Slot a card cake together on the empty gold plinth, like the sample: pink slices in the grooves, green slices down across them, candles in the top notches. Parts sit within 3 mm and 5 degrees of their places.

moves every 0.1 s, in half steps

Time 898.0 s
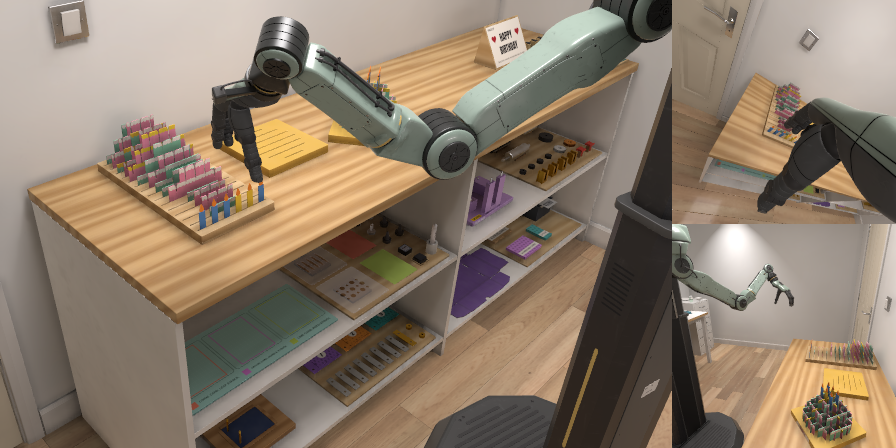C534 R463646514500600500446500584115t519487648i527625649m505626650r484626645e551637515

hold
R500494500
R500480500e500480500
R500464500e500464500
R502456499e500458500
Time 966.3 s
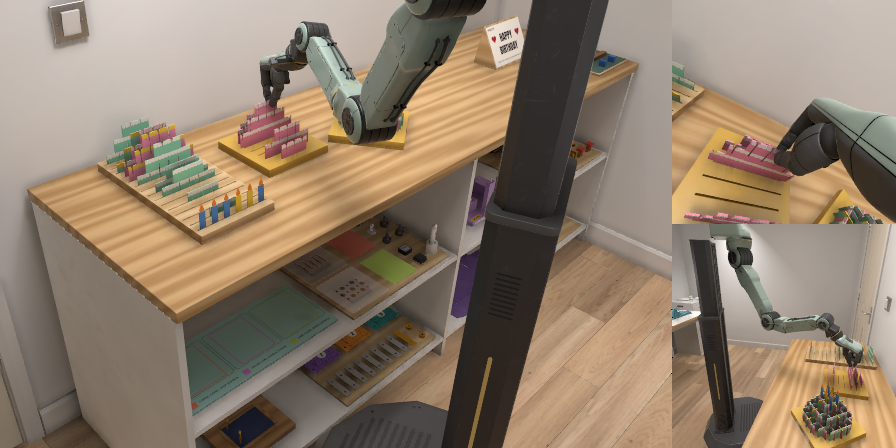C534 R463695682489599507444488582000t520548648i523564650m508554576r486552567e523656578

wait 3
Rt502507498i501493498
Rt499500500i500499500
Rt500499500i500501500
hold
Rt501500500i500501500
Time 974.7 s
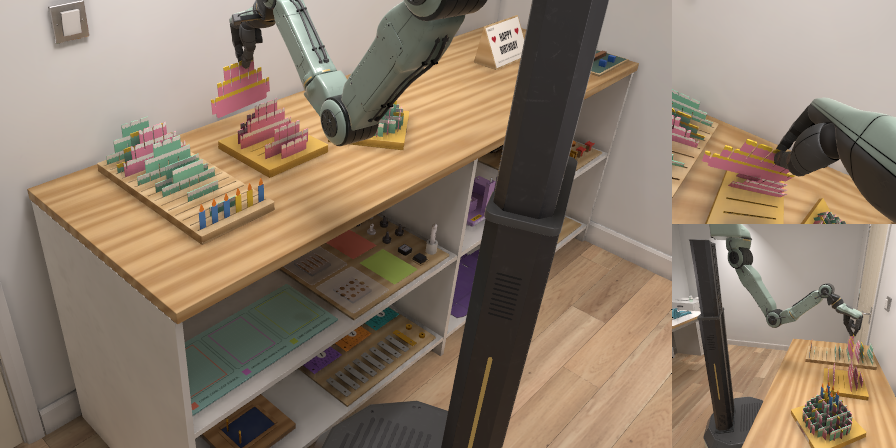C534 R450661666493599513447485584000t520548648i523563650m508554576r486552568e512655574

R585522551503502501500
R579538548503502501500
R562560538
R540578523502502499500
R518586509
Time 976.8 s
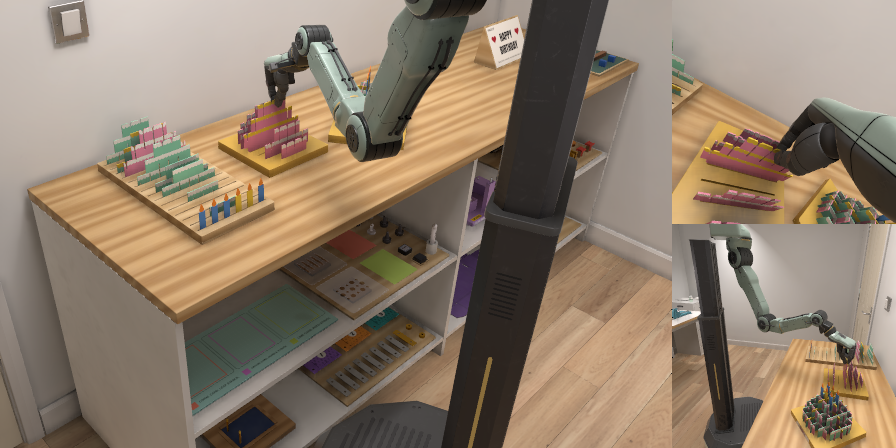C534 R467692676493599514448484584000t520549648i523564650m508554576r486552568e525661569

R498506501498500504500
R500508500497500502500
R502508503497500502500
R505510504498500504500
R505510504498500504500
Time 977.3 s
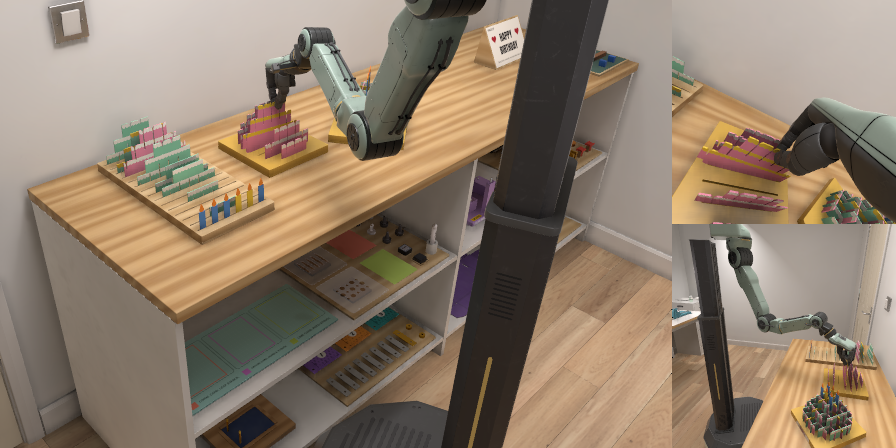C534 R467694677490599512448484584000t520549648i523564650m508554576r486552568e526661570

R504510502
R501510502
hold
hold
hold
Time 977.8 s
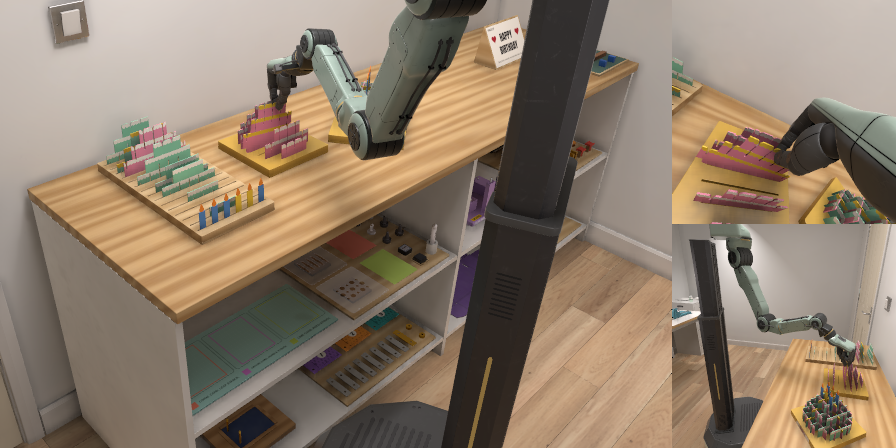C534 R468694677489599512448484584000t520549648i523564650m508554576r486552568e526661570

hold
hold
R500512500
R500514500
R502516499
R502520499
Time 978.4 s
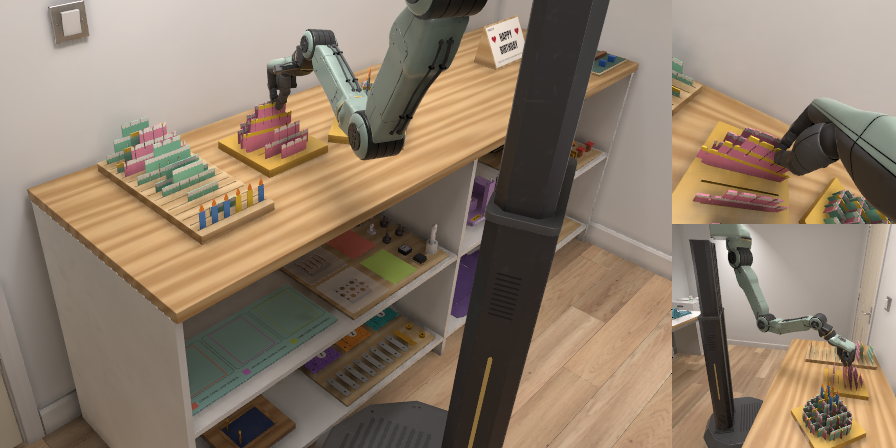C534 R468694677489599512448484584000t520549648i523564650m508554576r486552568e526661570

hold
hold
R500502500
Rt504512495
R499504503500500500500
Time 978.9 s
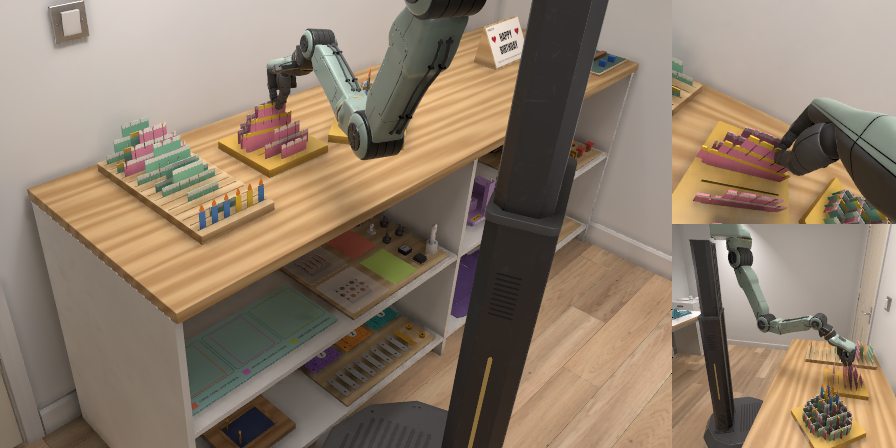C534 R468694677489599511448484584000t520549648i523565650m508554576r486552568e526661570

hold
hold
hold
R500488500
R500476500
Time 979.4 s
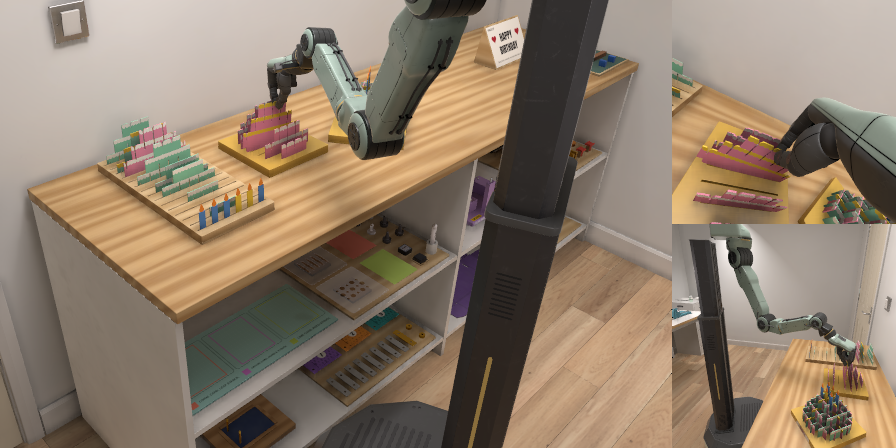C534 R468693677489599511448484584000t521549648i523564650m508554576r486552568e526661570

R500480500
R501492497499500498500
hold
hold
R499496498504496499500
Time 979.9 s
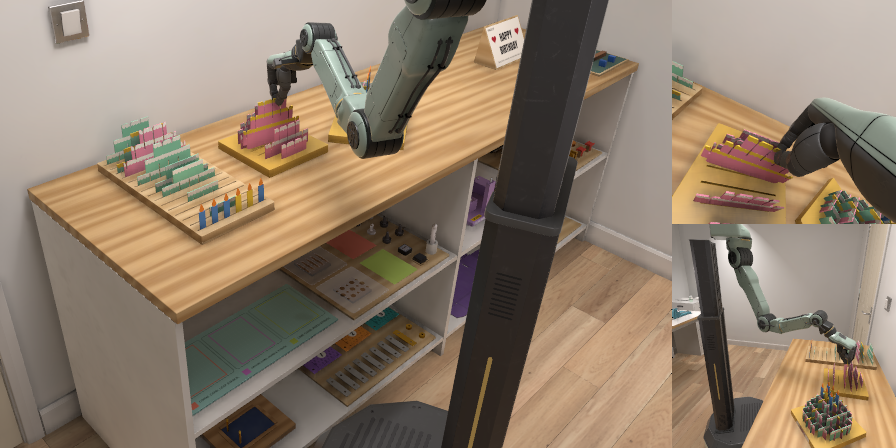C534 R468691677490599511448485584000t521549648i523564650m508554576r486552568e526660571

R498492497508492497500
R497492495508492497500
R498492497509494499500
R499494498504496499500
hold
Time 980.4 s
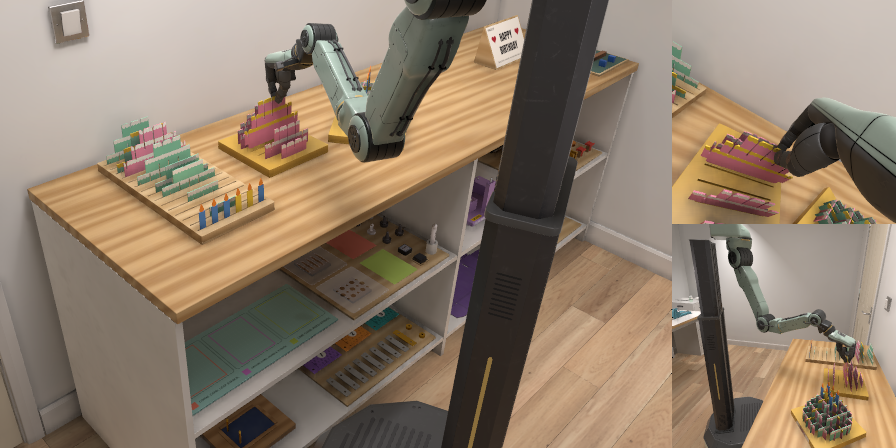C534 R467689676491598517443481580000t521549648i523564650m508554576r486552568e527661569

hold
hold
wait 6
R500500500502500499500
hold
R499500498501500497500
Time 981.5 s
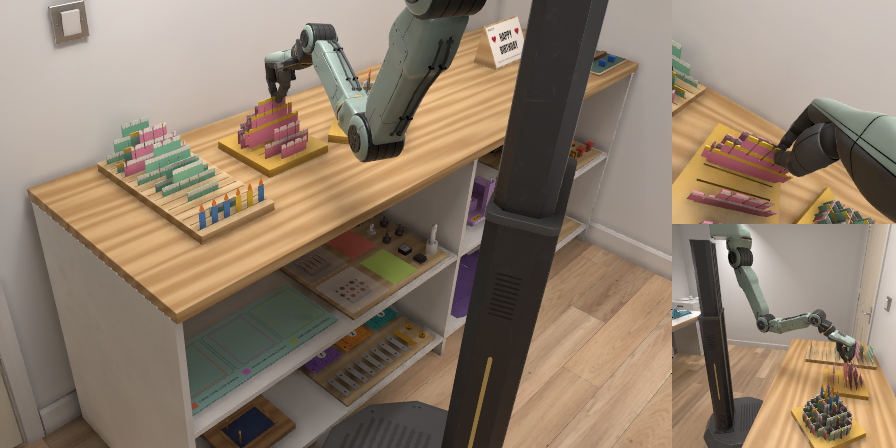C534 R468689676491598517443481580000t521549648i523564650m508554576r486552568e527661569

R497500499501502497500
R497498499502502496500
hold
R499500498501500497500
R500500500501500497500
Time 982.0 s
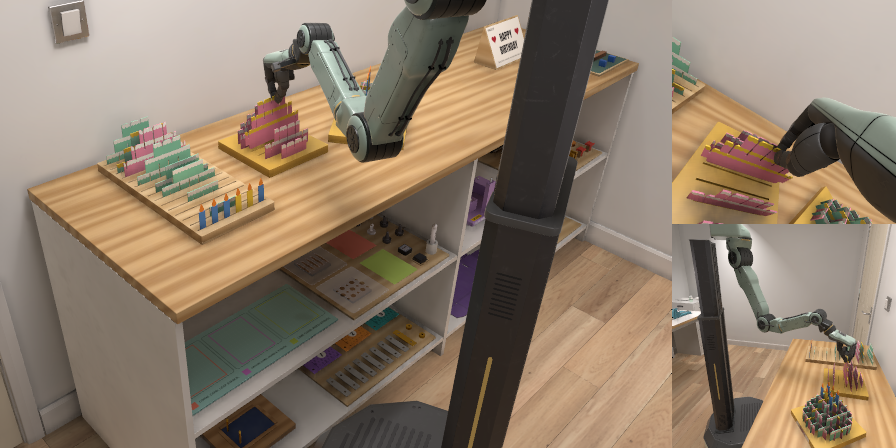C534 R467689676494598518443482580000t521549648i523564650m508554576r486552568e526661569

R500500500502500496500
R500500500502502496500
R500504500
R500508500
R501510497
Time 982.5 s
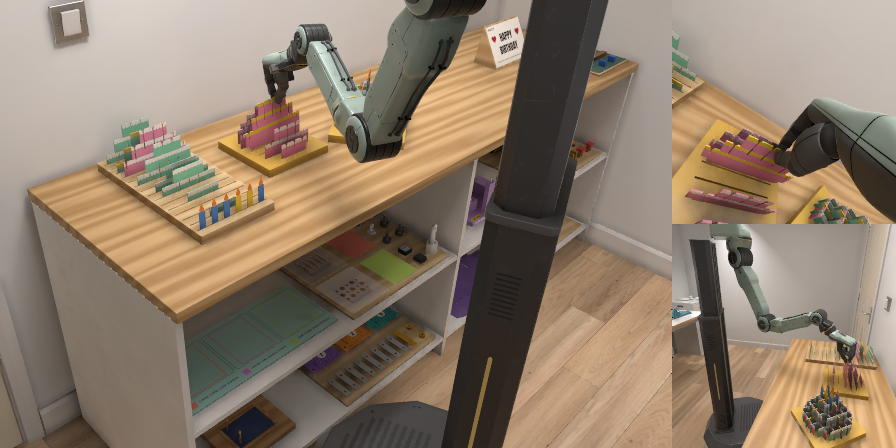C534 R467690676496598519443482580000t521549648i523564650m508554576r486552568e525661568

R502508496498500501500
R501508497
R499508498498500501500
R497508499498500504500
R500506500498500504500
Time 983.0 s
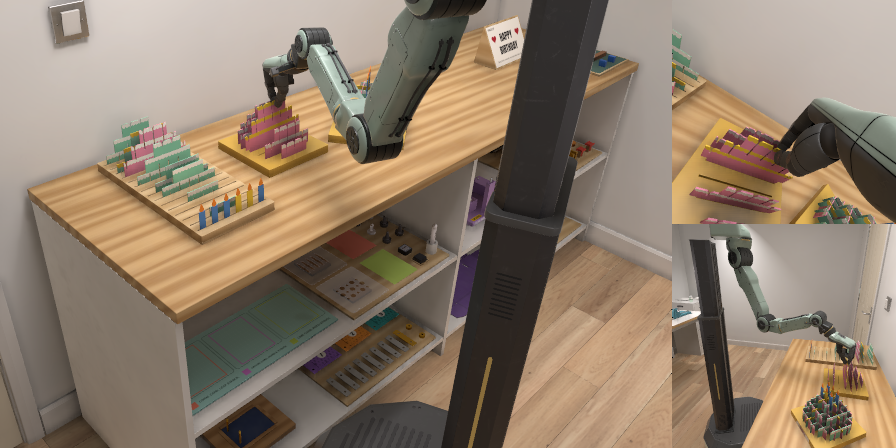C534 R467692676495598518444482581000t521549648i523564650m508554576r486552568e526662568

R501506502497500502500
R503506505497500502500
R505508504498500504500
R505510504
R504510502498500501500
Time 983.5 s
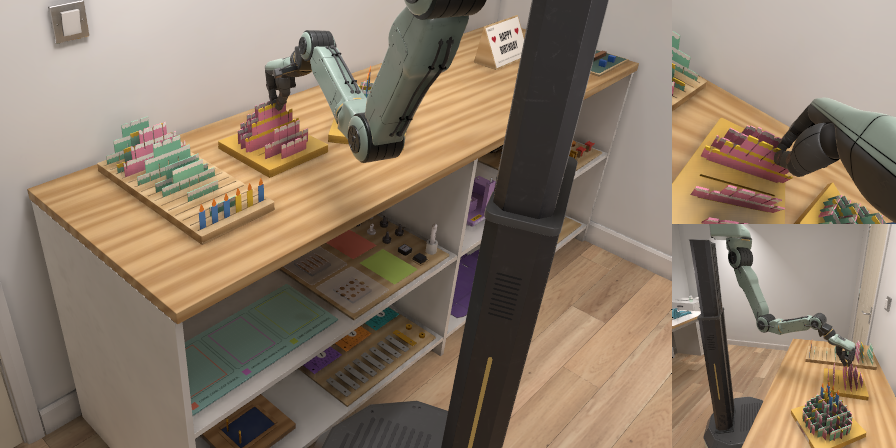C534 R468695677492598516444483581000t521549648i523564650m508554576r486552568e526661569

R501506502498500501500
hold
R500500500
hold
Rt504512496
Rt502506499i501494498
Rt500499500i500501500
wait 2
Rt500499500i500501500
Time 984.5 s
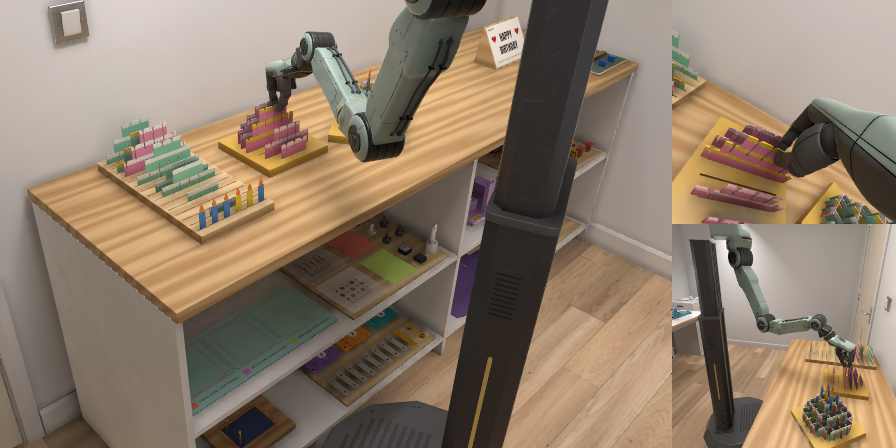C534 R468695677492599515444483581000t520547648i523567650m508554576r486552568e527661569

hold
Rt501499500i500501500
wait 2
Rt499499500i499501500m500499503r500499503
Rt499498500i499502500m500499507r500497507
Rt499497500i499502500m500501508r500497508
Rm500500508r500498508
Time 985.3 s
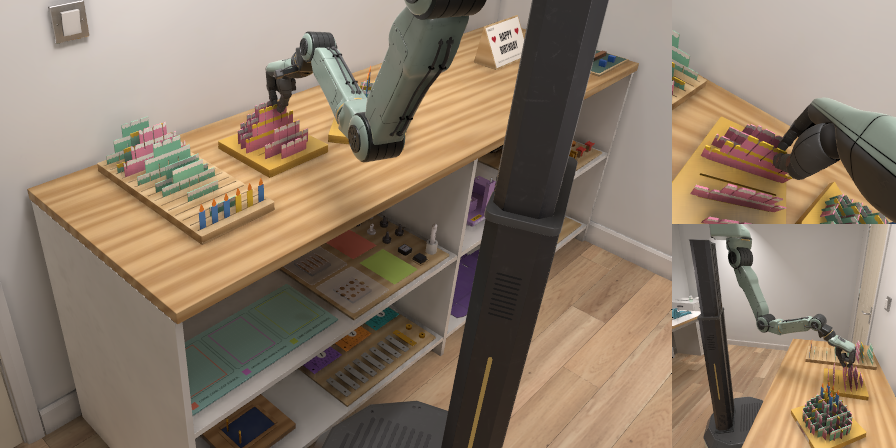C534 R468695677492599515444483581000t520544648i522569650m508553583r487549575e527661569

Rt499497500i499502500m499500506
Ri499502500m499499505r500500503
hold
Rm500500502r500500501
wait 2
R500480500t500500501i500499500
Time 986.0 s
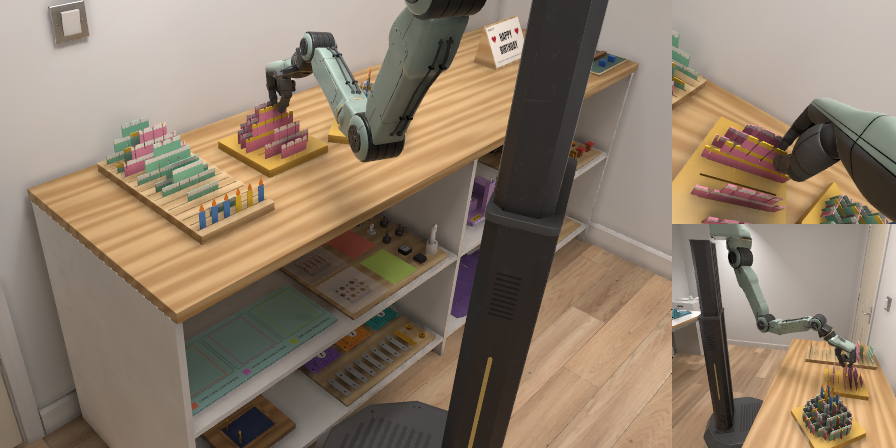C534 R468695677492599515444483581001t519542648i521571650m508552589r486549579e527661569

R496458498t500501500i500498499
R479446490t501506498i501493498m500500498r500500498
R458448478t500501500i500501500m500500501r500500501
R434462467497500499500t500505499i500497499m500500499r500500499
R416480458t501508498i501493498m500500496r500500497
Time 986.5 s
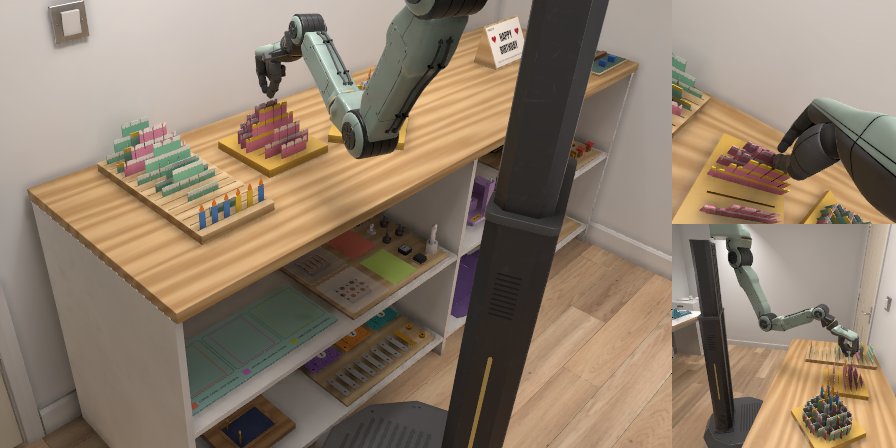C534 R459683672492599514444483581000t520544648i522568649m508552589r487548579e522660570

R409490455497498499500t501512496i502488496m500500496
R408494454t501510497m500500496r500500496
R411494454t499494502i499506502m500500504r500500503
R411496454497500499500m500499504r500500504
R409494455t499493502i499506502
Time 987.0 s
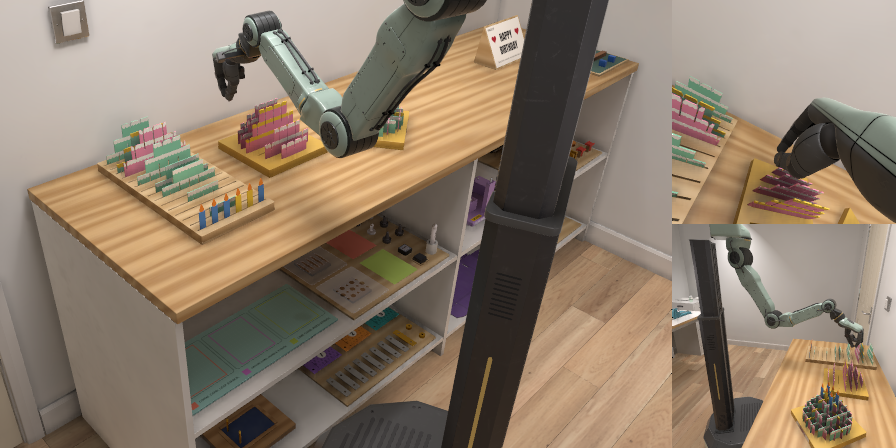C534 R434682659492599512444486581000t519546648i522567649m508552588r487548578e511657567

R409494455498500501500m500500501
R411496454498498501500
R411496454498498501500
R411498454t501500500
R412502456498500501500
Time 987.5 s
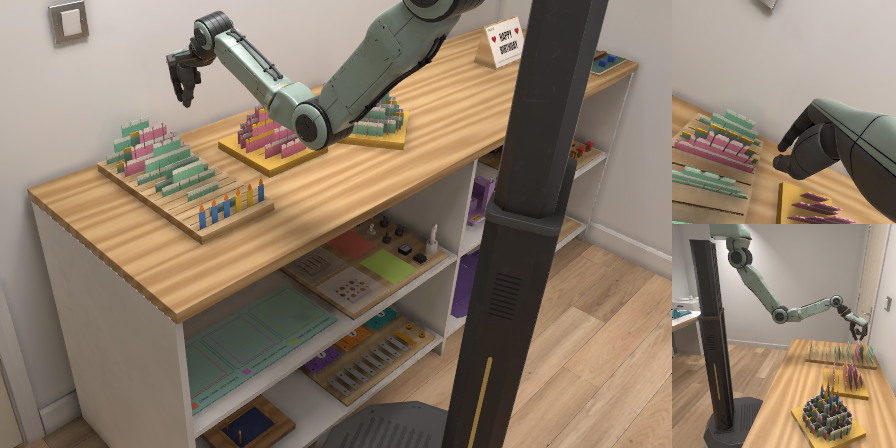C534 R409681647492599511443487581000t519542649i521570650m508552589r486549579e498652565

R425514461
R444526471498500501500
R467530484
R489528495
R500516500
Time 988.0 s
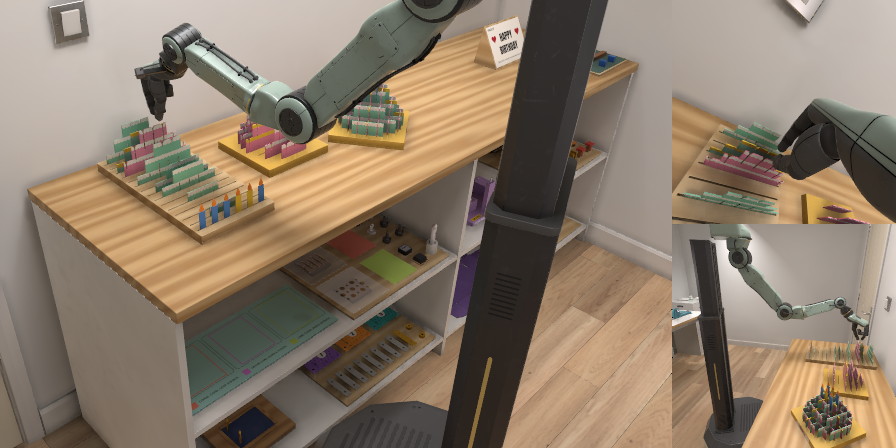C534 R396687640492599509443488581000t520542649i521570650m508552589r486549579e491649564

hold
hold
R502518499
R500536500
R501538502
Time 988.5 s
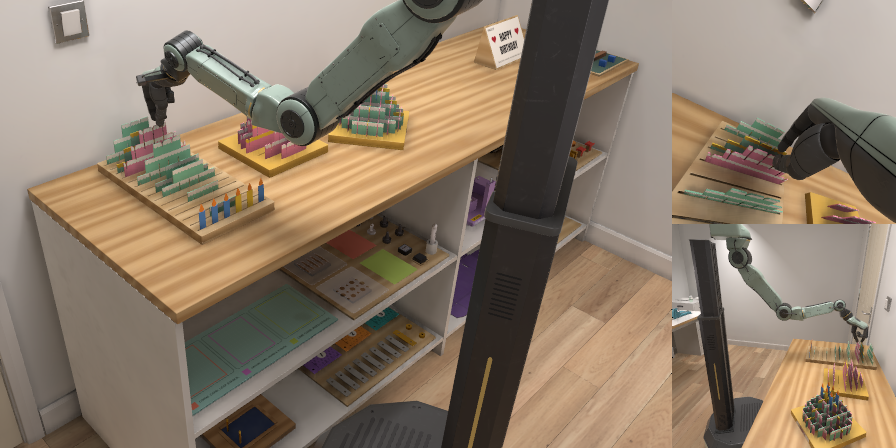C534 R396691640492599509443488581000t520542649i521570650m508552589r486549579e492649563

R501528502
R502514499
hold
hold
R500500500t500502500i500499500
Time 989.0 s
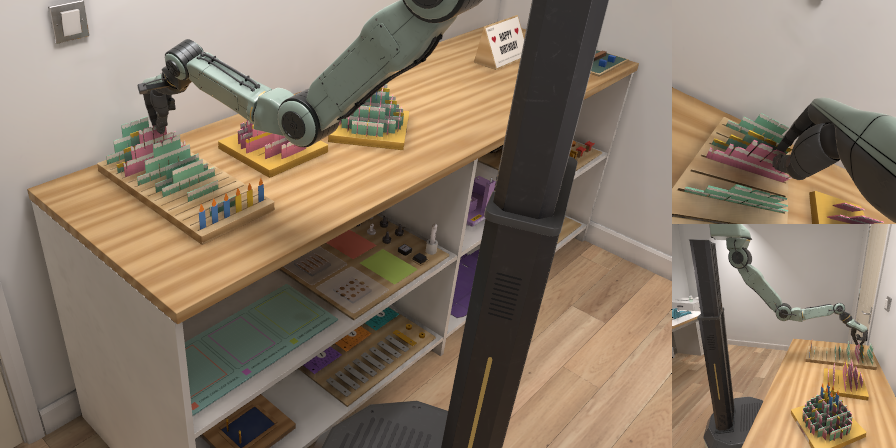C534 R396695640492599509443487581000t520542649i521570650m508552589r486549579e492650563

Rt500505500i500496500
Rt500505500
Rt500505500i501495500
R500498500t500505500i501495500
R500492500t500503499i501497499
